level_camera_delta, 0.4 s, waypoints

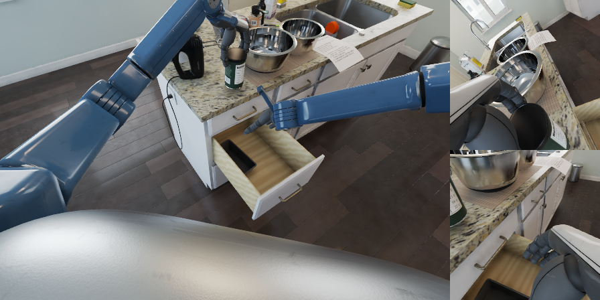R 141 667 619, -49 83 26, 69 20 70, 112, tips 21 0 177, 30 133 178, 5 134 178, -18 133 173, -39 135 152. L 38 479 819, 0 100 2, -67 2 -74, 74, tips 21 -17 176, 34 -115 178, 9 -110 177, -14 -58 82, -30 -58 75. Camera 1078, 0 81 59, 100 0 0

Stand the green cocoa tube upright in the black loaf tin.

R552539427489465498501t500500500m500500500r500500500l500500500 L528508400504474501485t502475497i499517498m500509498r500498497l500498498
